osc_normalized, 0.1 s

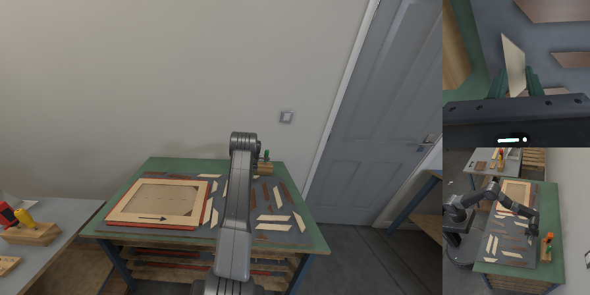R 740 -140 869, 0 0 -100, -100 -2 0, 30. Base. Camera -75 6 1518, 88 6 -47, 7 -100 0

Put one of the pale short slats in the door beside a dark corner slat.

[-0.091, 0.126, 0.015, 0.000, 0.002, 0.063, 1.00, 0.000, 0.000, 0.000]
